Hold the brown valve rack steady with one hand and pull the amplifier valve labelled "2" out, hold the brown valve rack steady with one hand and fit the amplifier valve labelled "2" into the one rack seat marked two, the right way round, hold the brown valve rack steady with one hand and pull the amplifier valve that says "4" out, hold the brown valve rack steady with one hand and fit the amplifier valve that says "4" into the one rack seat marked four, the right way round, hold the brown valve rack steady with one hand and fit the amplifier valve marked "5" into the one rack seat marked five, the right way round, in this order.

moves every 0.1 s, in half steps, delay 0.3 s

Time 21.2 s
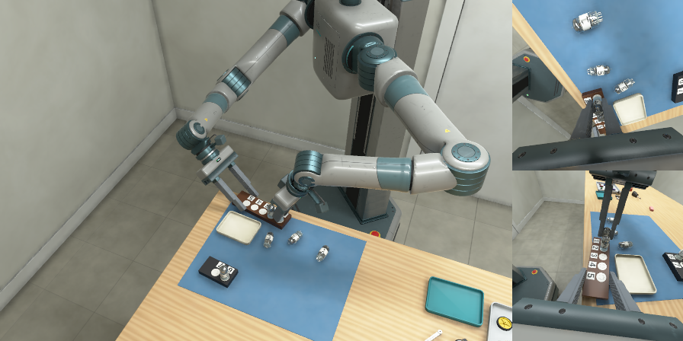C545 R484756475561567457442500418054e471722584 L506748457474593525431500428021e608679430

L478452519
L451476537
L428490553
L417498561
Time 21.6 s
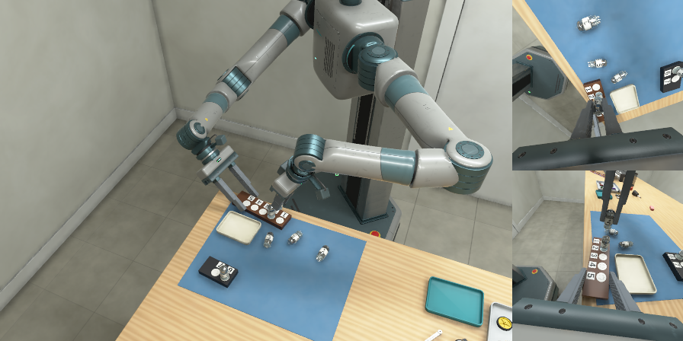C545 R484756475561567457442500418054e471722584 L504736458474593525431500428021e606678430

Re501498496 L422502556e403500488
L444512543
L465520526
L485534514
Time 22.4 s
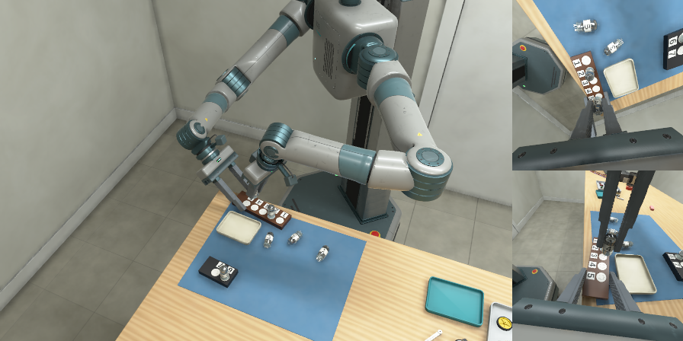C545 R484756475561567457442500418054e470722584 L487741470474593525431500428021e586679427

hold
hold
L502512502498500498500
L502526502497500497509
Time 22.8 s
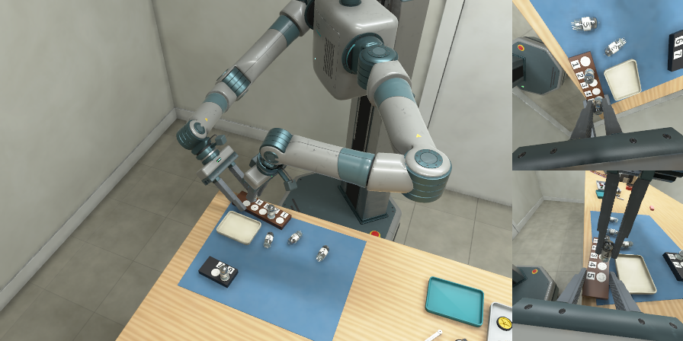C545 R484756475561567457442500418054e470722585 L487743470474593525431500428021e586680427

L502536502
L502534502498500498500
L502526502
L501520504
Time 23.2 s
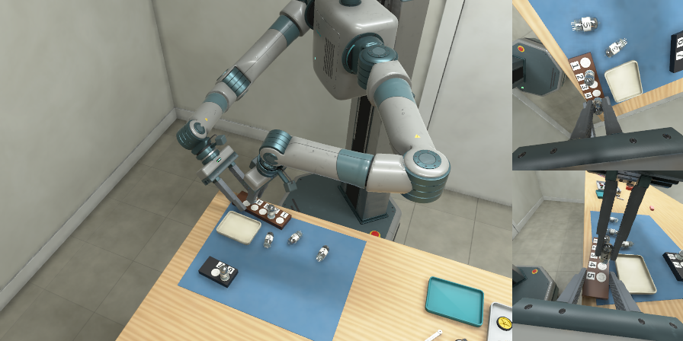C545 R484756475561567457442500418054e470722584 L487747470475594524431500428021e585681427

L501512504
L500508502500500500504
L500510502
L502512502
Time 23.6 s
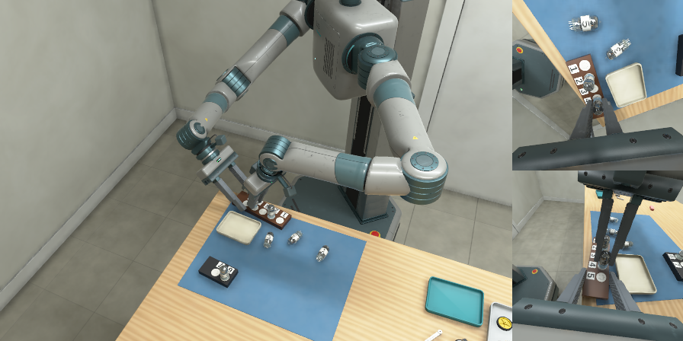C545 R484756475561567457442500418054e470722584 L487750470475594524431500428022e584682427

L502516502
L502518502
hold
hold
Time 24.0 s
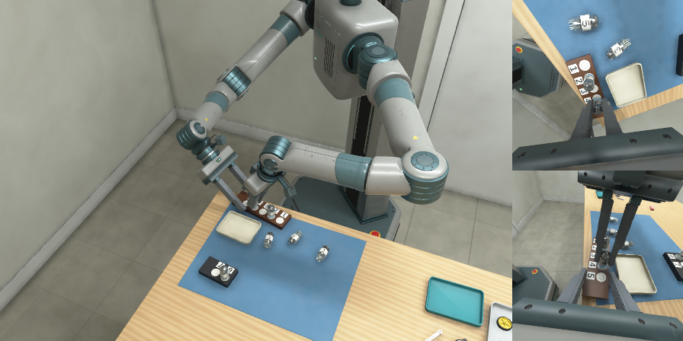C545 R484756475561567457442500418054e471722584 L487750470475594524431500428021e585682427

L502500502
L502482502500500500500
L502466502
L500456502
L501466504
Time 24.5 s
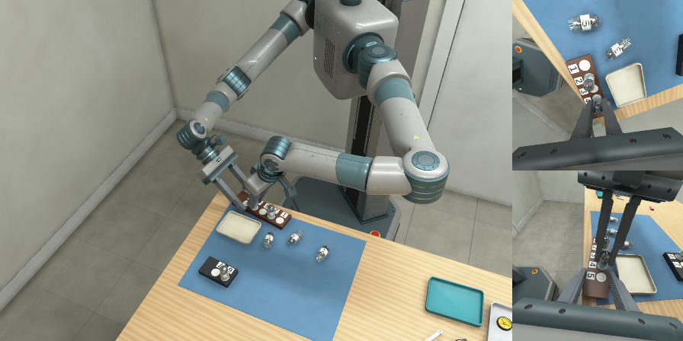C545 R484756475561567457442500418054e470722584 L487750470475594524431500428021e585682427

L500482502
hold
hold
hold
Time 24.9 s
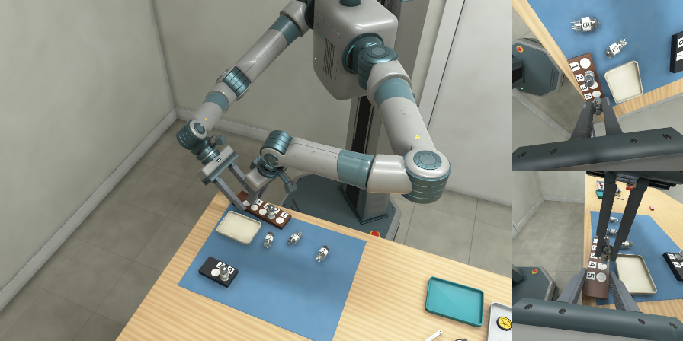C545 R484756475561567457442500418054e470722584 L488745470474594524431499428021e585681427

L502504502494500493500
L502514502489500488509
L500524502487500486500
L500530502487500488500
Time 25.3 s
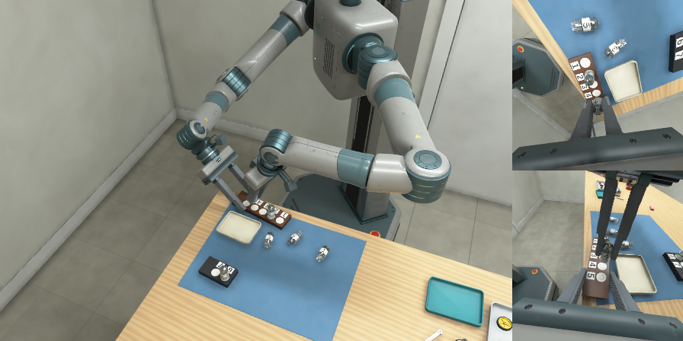C545 R484756475561567457442500418054e470722584 L488745470475594524431500428021e585681427

L502528502492500492500
L502522502
L502514502
L500508502500500500504
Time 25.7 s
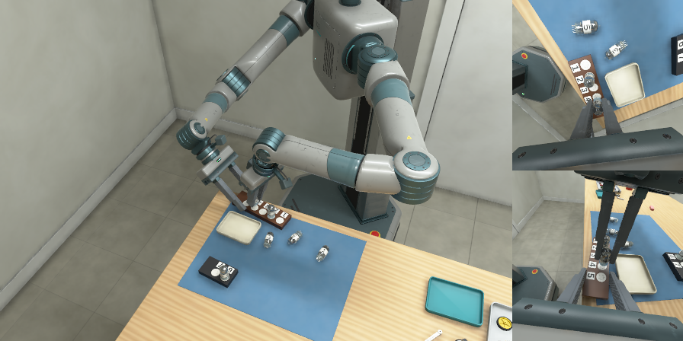C545 R484756475561567457442500418054e470722584 L488749470482597517430500428021e579681427

L500506502
L500508502
L500508502
L500508502
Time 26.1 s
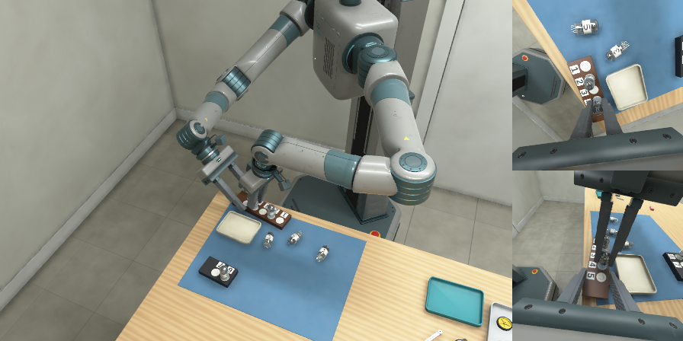C545 R484756475561567457442500418054e470722584 L488751470482597517430500428021e578682427

L500506502
hold
hold
L500500502
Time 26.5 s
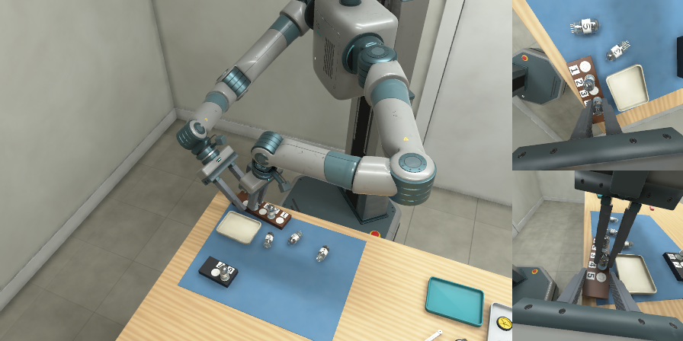C545 R484756475561567457442500418054e470722584 L488752470483597517430500428021e578682427

L500498502
L500496502
hold
hold
L500500502
R501504504500500500511 L500502502500500500512
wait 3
R503492503 L503492503
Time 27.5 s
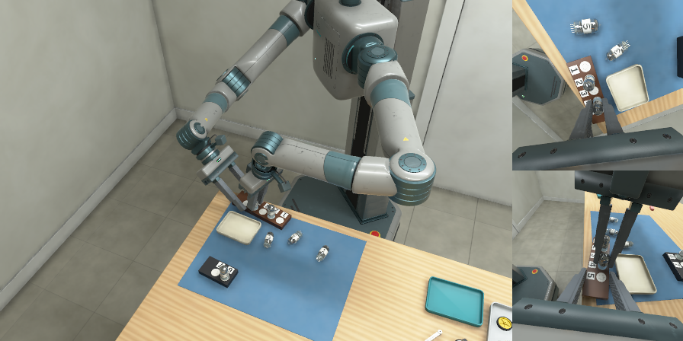C545 R484757475561567457442500418065e470722585 L488752470483597517430500428033e578682427

R503468503 L503468503e498486498
R501444504 L502440502
R499426506502504498500 L504424499498504502500
R498424511505508495500 L510428498496510501500
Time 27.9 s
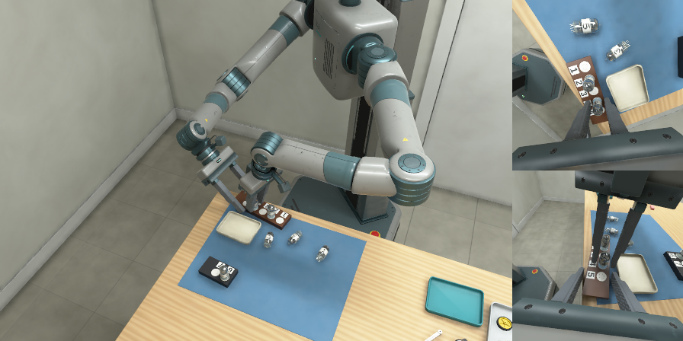C545 R484756475561567457442500418065e470722585 L488751470483597518430501428033e578682427

R496434519512516489500 L517444492490522502500
R492442528517524484475 L523462485486534503507
R491450535522530479500 L530474479484542503500
R490454537523534474500 L534480476484544503500
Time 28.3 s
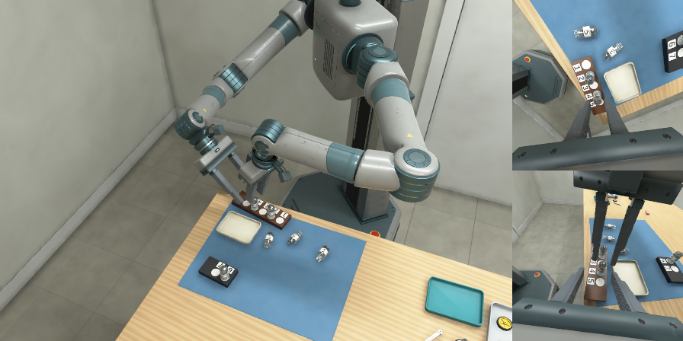C545 R484744476561566456439504421065e467718586 L489740469483597516427498432033e579679427

R492456537523534474500 L534482476484546503500
R491458535523534474500e486510528 L534486476482546504500
R492458530523534474500 L534488476482546504500
R493462526523534474500 L534492476484546501500
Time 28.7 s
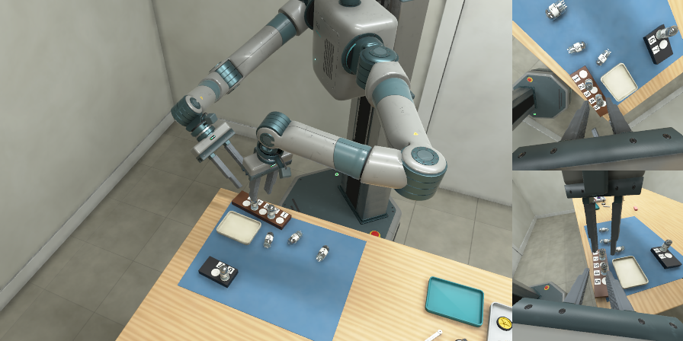C545 R482737482561564453427522435040e463718592 L494736465484598512413491452040e584678427

R494464522523532474500 L534494476484546501500
R496466519523532473500 L534498476484546501500
R496468517523532473500 L534502476484546501500
R497470515525532472500 L534504476484544500500
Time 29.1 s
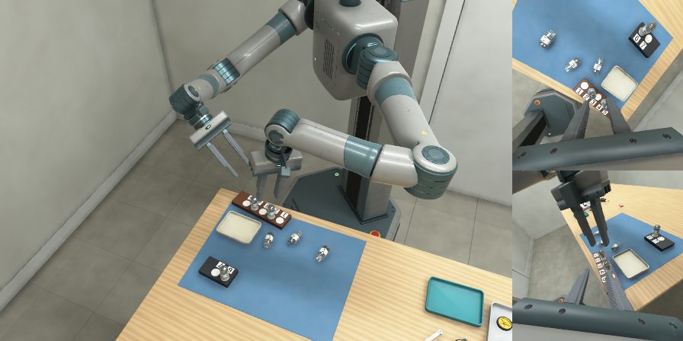C545 R480730486560562450421540455040e460720596 L499735461484599507403486478040e589678427

R498472509525532472500 L532506477484544500500
R497474507523532473500 L532508477483544498500
R499478504523532473500 L534512476485546497500
R500480502522532471500 L534516476485546497500
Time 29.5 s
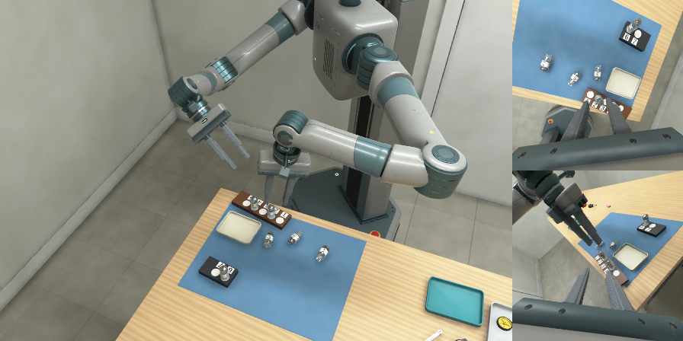C545 R480726488560560447422558476040e459720599 L504736456485599502401485505040e594678427

R502482498524530470500 L534518476485546497500
R503482495522530471500 L534522476485546497500
R504486491522530471500 L534524476485546495500
R506488489522530471500 L534528476485546495500
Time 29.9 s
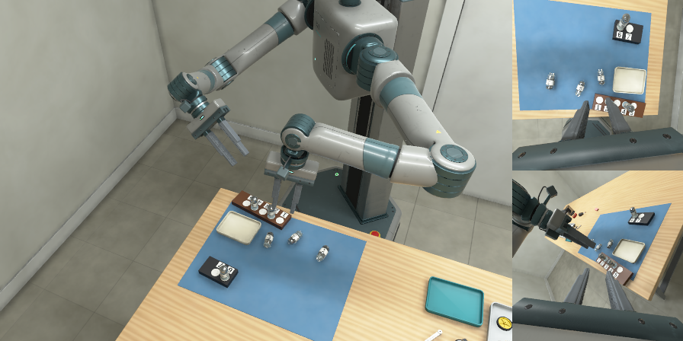C545 R479723488560557444431572499040e458720601 L510739452486599497406488532040e599679428

R507490484524530470500 L534530478485544495500
R506492482524530470500 L532530477485544495500
R507494478522530469500e513508483 L527526482487536497500
R507498476522530469500e515510482 L521520485491528496500
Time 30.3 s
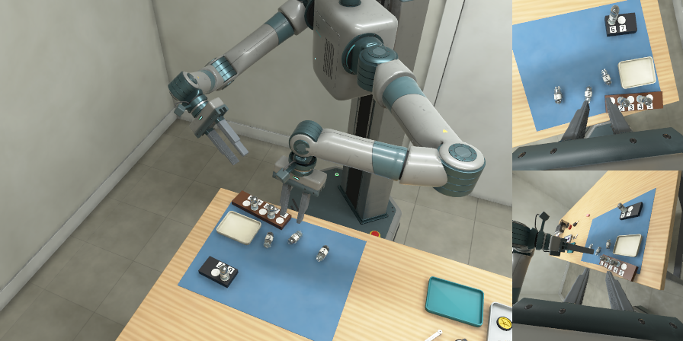C545 R480720485560554441448582523040e458720600 L516744447487599491420495559040e605679429

R508500472522528469500e518508478 L513510493493518497500
R510500469522528469500
R511502467522528469500
R511504467522528469500 L502498502
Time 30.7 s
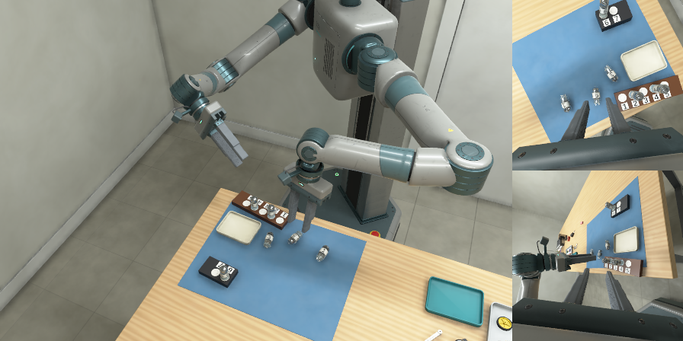C545 R481720481559552438466585539040e460721598 L519747445488599488430500571040e609679430

R510504471519524473500
R508502480514518481500
R506500489508510488500
hold
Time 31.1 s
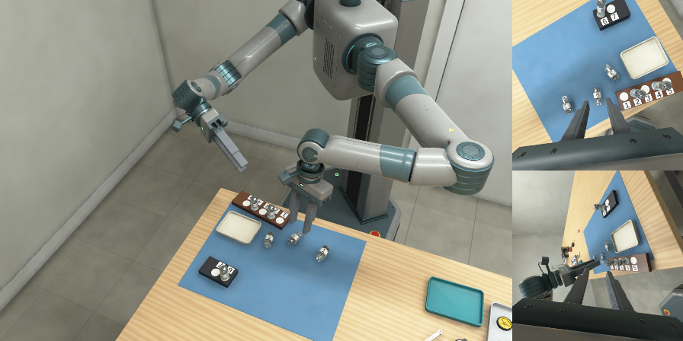C545 R482721475558549435491583555040e463722595 L519748445488598487431501572040e609679430

hold
hold
L500514502500498500500
L500532502
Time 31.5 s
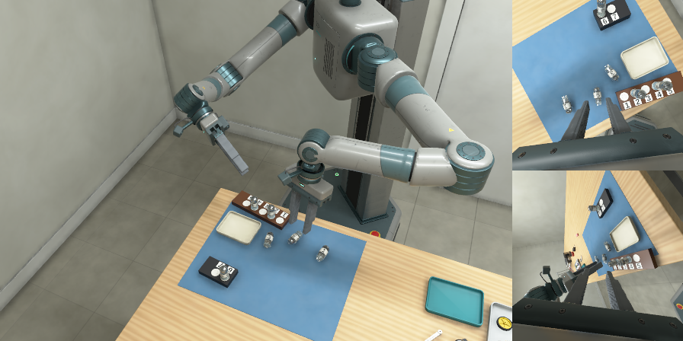C545 R483721474558549435496582557040e464722594 L519748445488598488431501572040e609679430

L500544502500496502500
L500546502500496502500
L500538502
L500530502
L500518502
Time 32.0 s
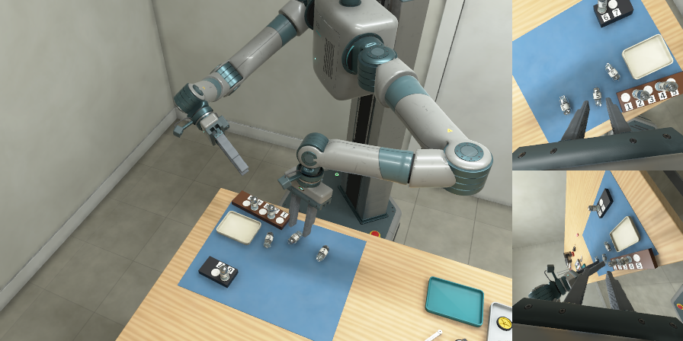C545 R483721474558549435496582557040e464722594 L519753444488598488430500571040e609680430

hold
hold
hold
L501498504500500500475
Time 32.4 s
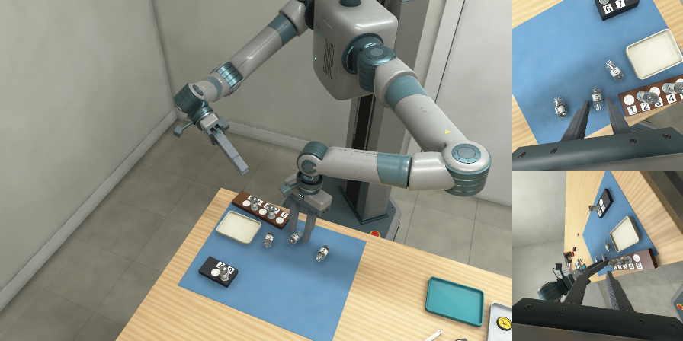C545 R483721474558549435496582557040e464722594 L519758444488598488429500570040e608680430

hold
hold
hold
hold
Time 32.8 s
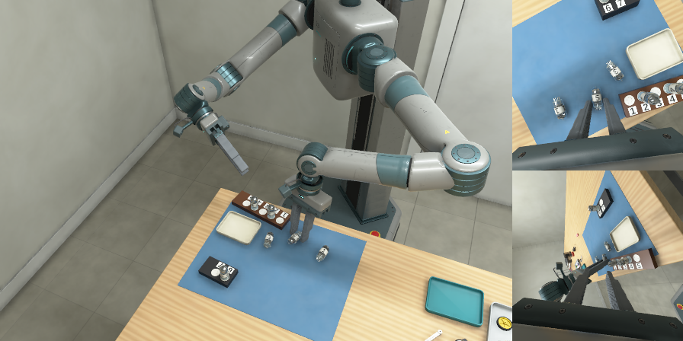C545 R483721474558549435496582557040e464722594 L519758445487598488429500570021e608680430

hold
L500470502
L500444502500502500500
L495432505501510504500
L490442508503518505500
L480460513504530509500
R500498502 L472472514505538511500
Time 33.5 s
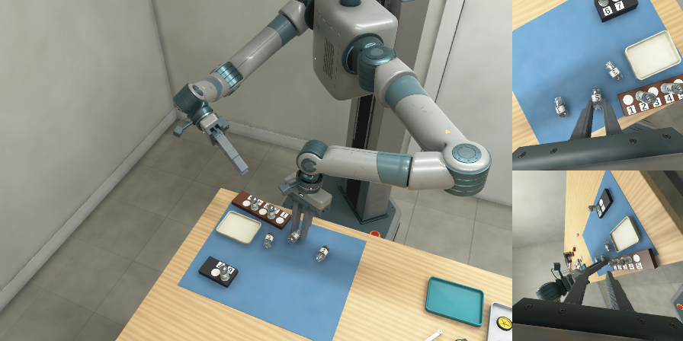C545 R483722474558549435496582557040e464722594 L518753444487598488429500571021e609679430

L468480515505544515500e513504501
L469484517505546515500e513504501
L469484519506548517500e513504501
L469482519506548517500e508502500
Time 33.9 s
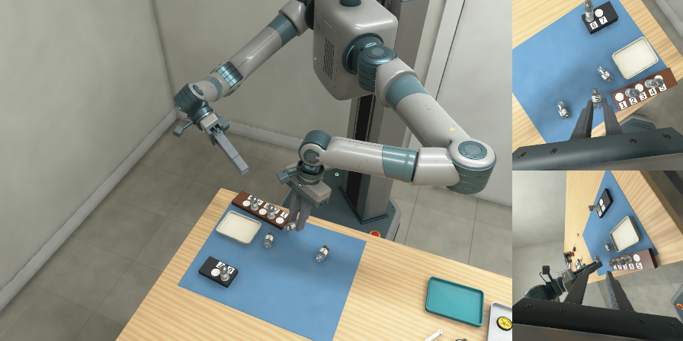C545 R483721474558549435496582557040e463722594 L515747446481598493443495582021e611679431

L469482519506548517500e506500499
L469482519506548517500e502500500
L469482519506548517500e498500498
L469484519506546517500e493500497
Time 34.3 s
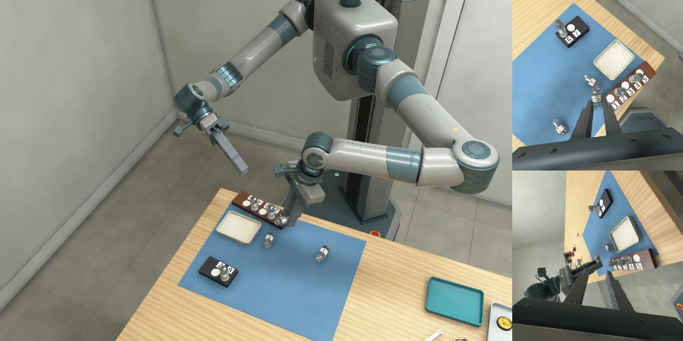C545 R483721474558549435496582557040e463722593 L510745449471596503468488594021e613679431

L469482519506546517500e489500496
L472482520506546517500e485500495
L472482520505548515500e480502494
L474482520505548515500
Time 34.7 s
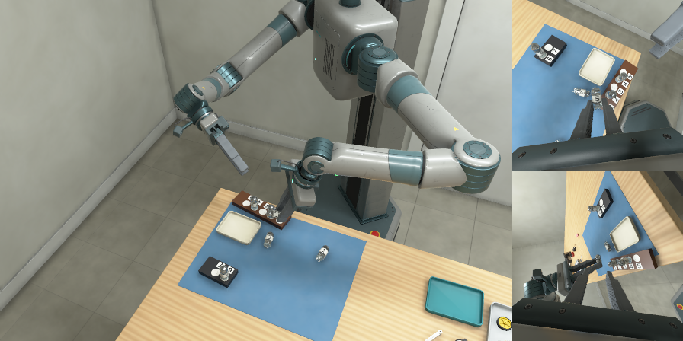C545 R483721474558549435496582557040e463722594 L504742451465592515496483598021e612679431

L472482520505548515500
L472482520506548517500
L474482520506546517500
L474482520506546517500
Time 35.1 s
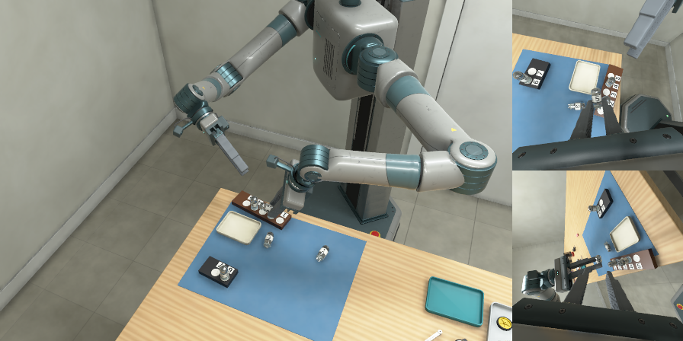C545 R483722474558549435496582557040e463722594 L499739455463588530528480594021e609679430

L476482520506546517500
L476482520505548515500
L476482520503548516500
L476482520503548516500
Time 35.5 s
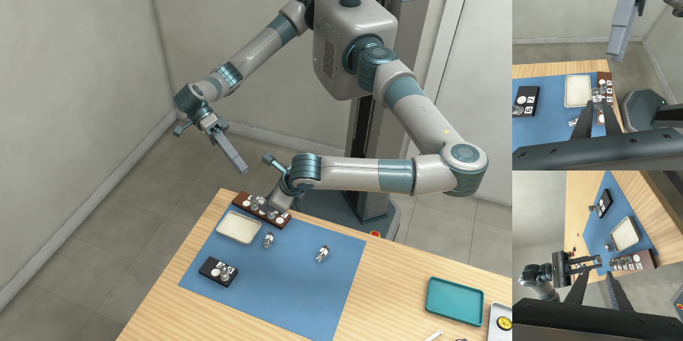C545 R483721474558549435496582557040e463722594 L495737457464584541551481584021e604680429

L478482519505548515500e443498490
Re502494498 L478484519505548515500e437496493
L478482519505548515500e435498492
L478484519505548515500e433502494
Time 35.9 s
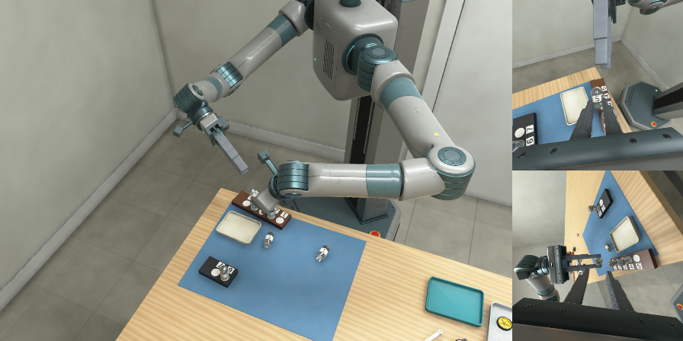C545 R483721474558549435496582557040e463722594 L491734460470580553574484566021e595680428

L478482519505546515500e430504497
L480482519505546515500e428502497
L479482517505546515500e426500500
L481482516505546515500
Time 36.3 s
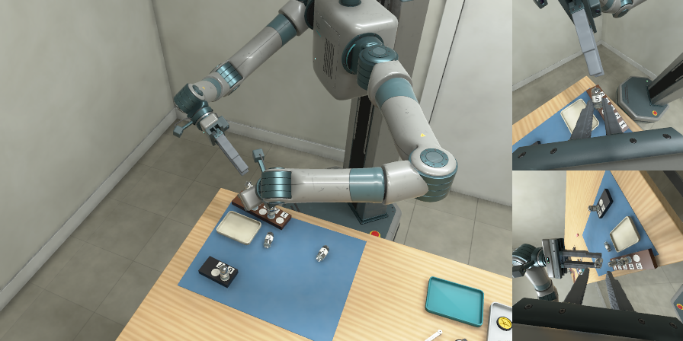C545 R483722474558549435496582557040e463722594 L487732463479575562590490543021e585680427

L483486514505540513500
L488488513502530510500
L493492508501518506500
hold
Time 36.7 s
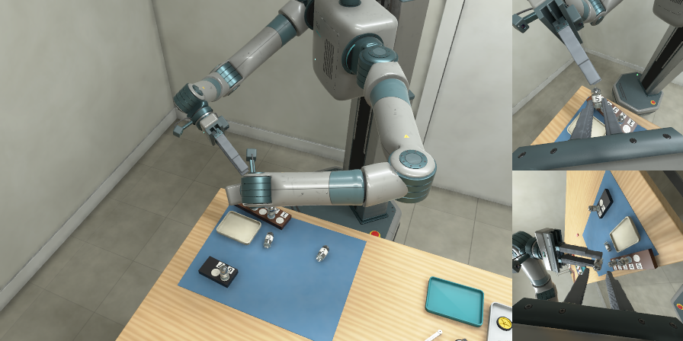C545 R483721474558549435496582557040e463722594 L483730465490572569598497517021e574680427

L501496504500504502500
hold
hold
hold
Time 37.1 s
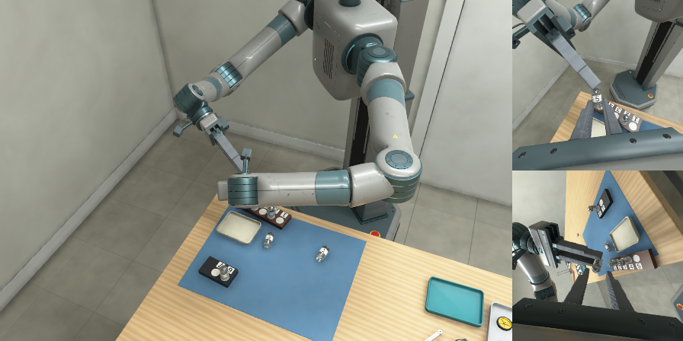C545 R483721474558549435496582557040e463722594 L482729466495571571600500506021e570680427

R500494502506502499500
R502492502514504497500
R502488500521506495500
R501488496525508494500
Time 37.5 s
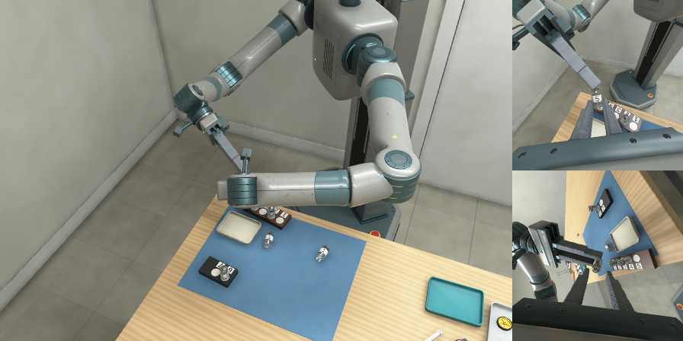C545 R483721474558549435496582558040e463722594 L482729466495571571600501506021e570680427

R501498485520506496500
R503514477514504497500
R503522475
R503522477 L500498502
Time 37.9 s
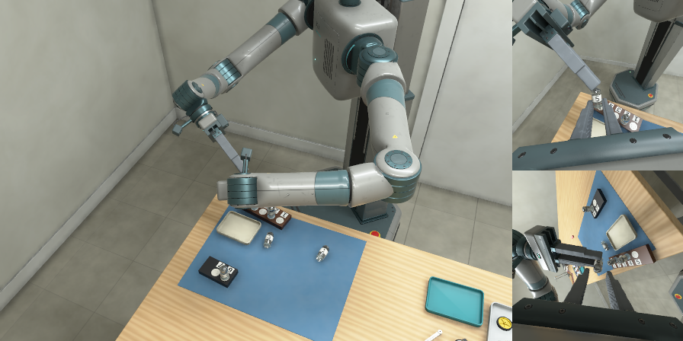C545 R483720472557555439500574567040e463715590 L482729466495571571600501506021e570680427

R503514487
hold
hold
hold
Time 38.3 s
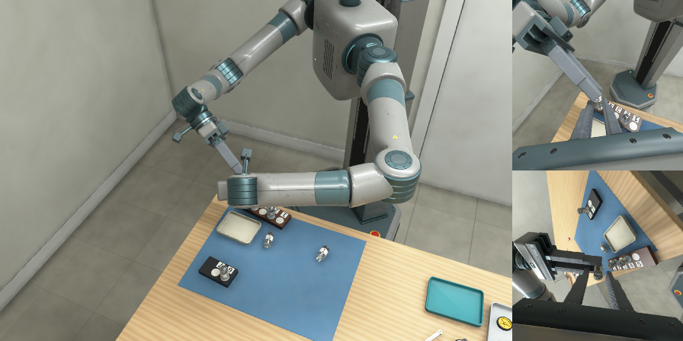C545 R483724468557556441501572570040e465714586 L482729466495571571600501506021e570680427

R500496502500500500475
hold
hold
R502496502498500500500
hold
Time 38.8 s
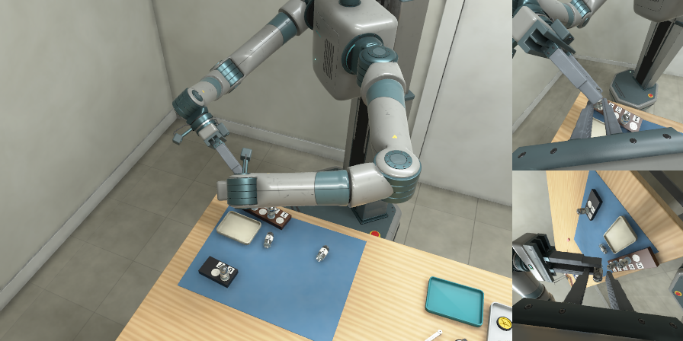C545 R483724468557556441501572570026e465714586 L482729466495571571600501506021e570680427

hold
L503498503500500500525
hold
hold
L501498504
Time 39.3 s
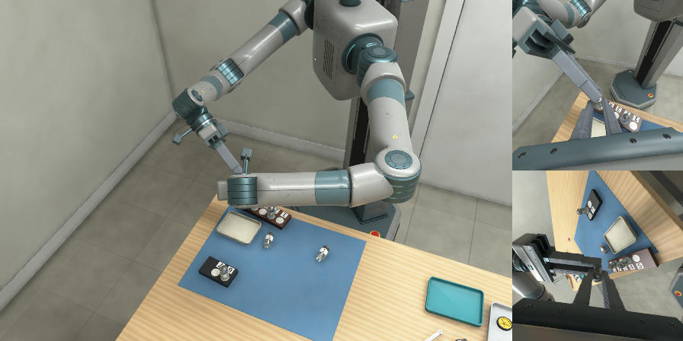C545 R483724468557556441501572569021e465714586 L482728466495571571600501506021e570680427

R502496508 L500494500500500500519
R498486521504502499500 L503480485
R498476537507506496500 L506466470498498498500
R492474549517512494500e480494523 L512470469496494499500
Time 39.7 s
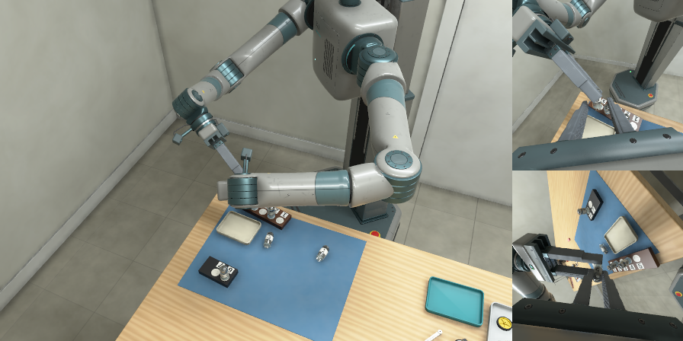C545 R483724468557556440501572569021e465714586 L482729466495571571600501506065e570680427

R491480551525518491500 L516484478493488497500
R490488549530522487500 L525506491489478494500
R491494543534524486500 L532522497486470491500
R492498539534524488500 L538530498481464488500
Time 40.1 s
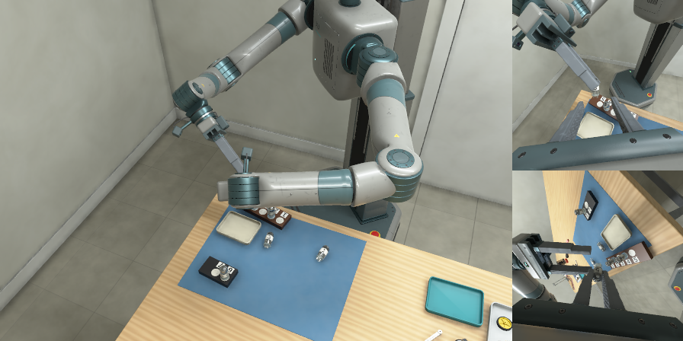C545 R482721474555559441508567574021e462714591 L483725461494572569600500509065e572679427

R493500532534526488500 L541532499481462488500
R495504526532526489500 L540532497479462488500
R498506519532528489500 L540532497479462488500
R500510510533528491500 L540532497479462488500
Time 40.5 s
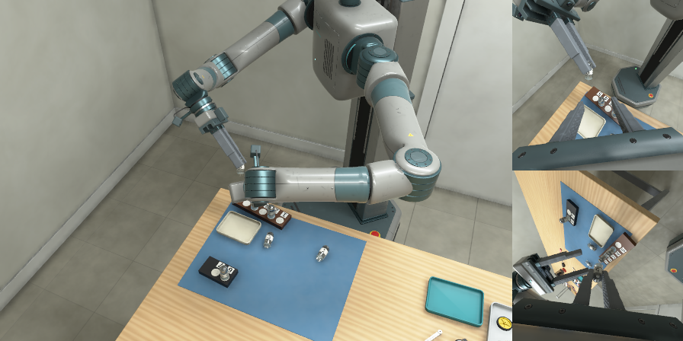C545 R480721480552566446523550583021e459711594 L488729460486579560596496527065e583679427

R503514503533528491500 L540530497479462490500
R503516497531530491500 L542530497479462490500
R506520490531530491500 L544530496479462488500
R507522484529532494500 L545532498479462488500
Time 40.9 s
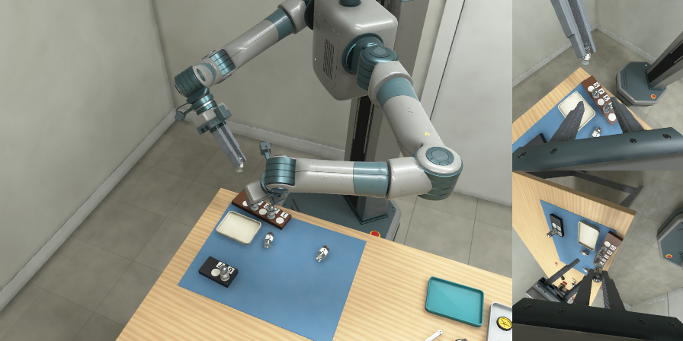C545 R479722482548573451540532586021e458708593 L495735460480586546587494548065e594679427

R509526477529532494500 L545532498479462488500
R512528471527532494500 L544530496479462488500
R514528468527532494500 L542528497481464490500
R512526471522526497500 L536524496484470491500
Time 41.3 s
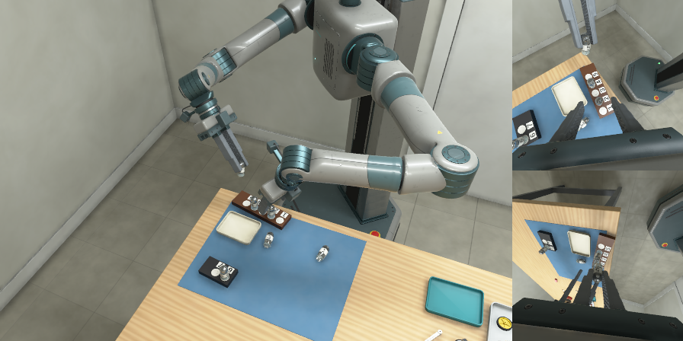C545 R481727479543580457558513580021e460704588 L503741459477593529572496569065e602679429

R509520477518522498500 L528518498488476492500
R505510487
L509502502
hold
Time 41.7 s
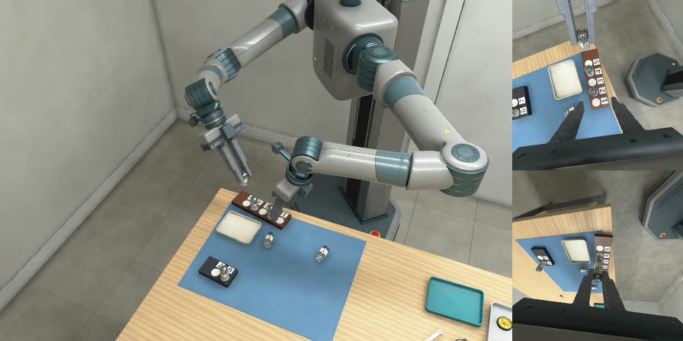C545 R482731474539584461569502573021e464701582 L508745458478596517560500580065e606679430

hold
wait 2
R501510504 L500516502
R501522504 L500534502
R501536504 L500552502498500498500
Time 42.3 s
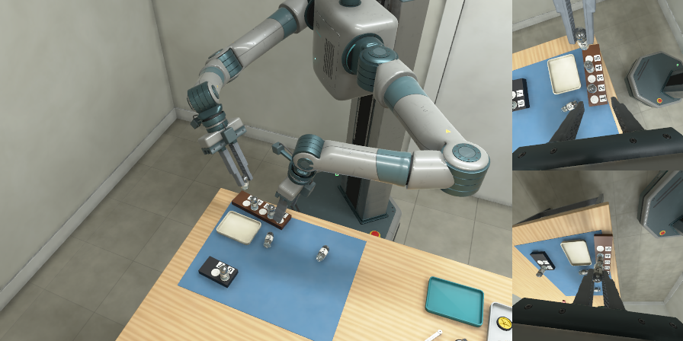C545 R482732473538584462571500571021e465700580 L509746458479596515558500582065e607679430

R500540502500500498500 L500554502
R500538502 L500546502
R500530502 L500536502
R501518504 L503522503
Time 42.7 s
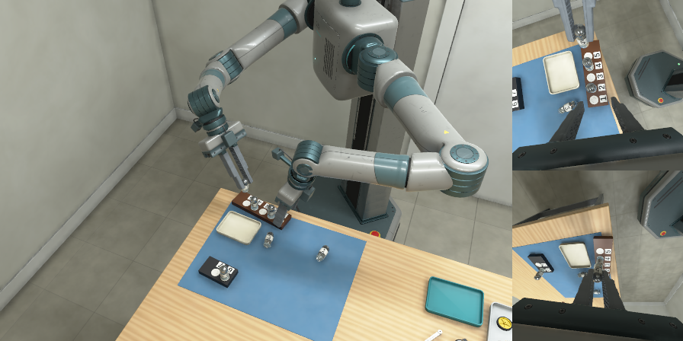C545 R482737473538584462571500571021e465703581 L509753458479597515558500582065e606680430

hold
hold
hold
L500496502500500500477
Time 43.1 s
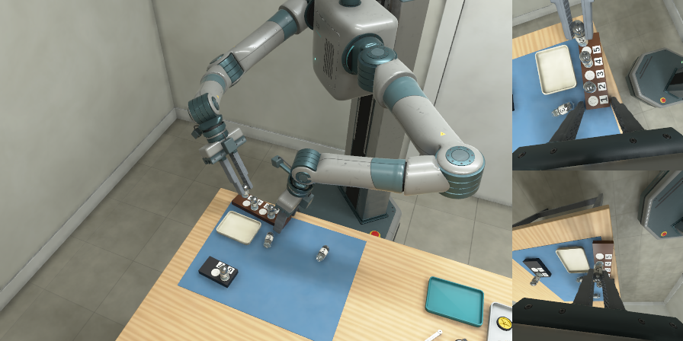C545 R482741473539584462571500571021e466706582 L509758458479597515558500582065e605681429

hold
hold
hold
hold
hold
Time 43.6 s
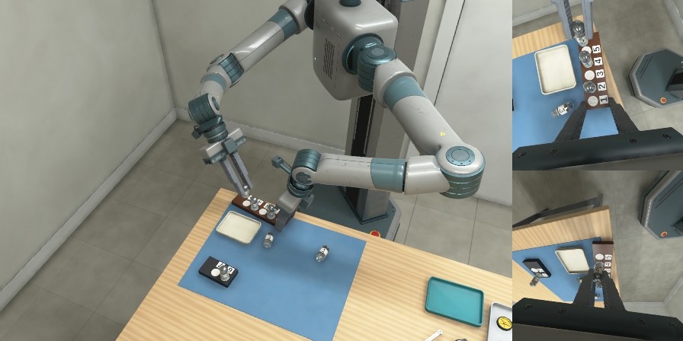C545 R482741473539584462571500571021e466706582 L509758458479597515558500582054e605681429

R502510502498504498500
R502522502495508497509
R502534502
R503534503e508534507
R501528504
R501520504500502500500
